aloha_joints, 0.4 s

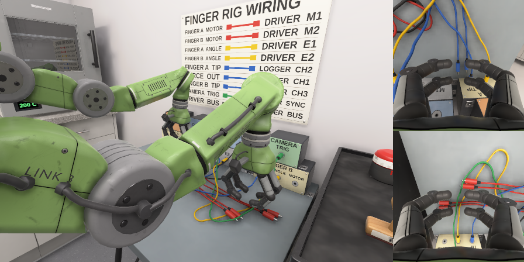R joints 7 -14 57 69 122 145 26, 477 -242 59, 0 0 -100, 1 100 0, 21, tips 19 -18 131, 18 18 131, -18 18 131, -18 -18 131. L joints -10 24 34 46 123 134 53, 607 142 69, -2 13 -99, -8 99 14, 21, tips 19 18 131, 18 -19 130, -18 -18 131, -18 19 131. Torso joints 728. Base. Camera 86 -402 370, 73 61 -32, 65 -76 1
[-0.168, 0.424, 0.587, 0.796, 2.142, 2.334, 0.924, 0.17, 0.019, 0.018, 0.131, 0.018, -0.019, 0.130, -0.018, -0.018, 0.131, -0.018, 0.019, 0.131, 0.115, -0.243, 0.991, 1.201, 2.132, 2.536, 0.452, 0.16, 0.019, -0.018, 0.131, 0.018, 0.018, 0.131, -0.018, 0.018, 0.131, -0.018, -0.018, 0.131, 0.728, 0.000, 0.000, 0.000]

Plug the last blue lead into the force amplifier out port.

[-0.170, 0.457, 0.444, 0.806, 2.249, 2.161, 1.049, 0.17, 0.018, 0.019, 0.131, 0.018, -0.019, 0.130, -0.018, -0.019, 0.131, -0.018, 0.018, 0.130, 0.114, -0.245, 0.992, 1.202, 2.132, 2.536, 0.452, 0.16, 0.019, -0.019, 0.131, 0.018, 0.019, 0.131, -0.018, 0.018, 0.131, -0.018, -0.018, 0.131, 0.728, 0.000, 0.000, 0.000]
